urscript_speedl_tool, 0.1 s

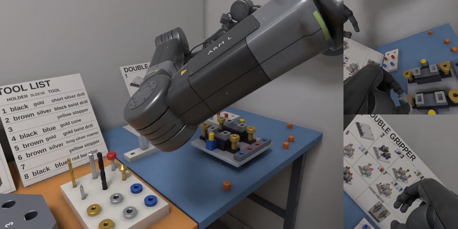R 155 173 997, 0 100 1, -80 0 60, 20, tips 15 29 124, 24 64 126, 6 65 125, -10 41 66, -21 39 59. L 91 250 731, 14 99 -9, -49 -1 -87, 6, tips 15 -33 124, 15 -62 125, 7 -45 62, -10 -42 56, -22 -42 51. Base. Camera 425, -2 36 93, 100 4 0

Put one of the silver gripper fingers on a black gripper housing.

speedl(in_tool([0.000, 0.000, 0.000, 0.00, 0.00, 0.00]), a=5) # right
rq_move(200) # right
set_thumb([0.000, 0.000, 0.000]) # right
set_index([0.000, 0.000, 0.000]) # right
set_middle([0.000, 0.000, 0.000]) # right
set_ring([0.000, 0.000, 0.000]) # right
set_little([0.000, 0.000, 0.000]) # right
speedl(in_tool([0.052, -0.052, 0.031, -0.18, -0.02, 0.90]), a=5) # left
rq_move(255) # left
set_thumb([0.000, 0.000, 0.000]) # left
set_index([0.000, 0.000, 0.000]) # left
set_middle([0.000, 0.000, 0.000]) # left
set_ring([0.000, 0.000, 0.000]) # left
set_little([0.000, 0.000, 0.000]) # left
set_base([0.000, 0.000, 0.00])
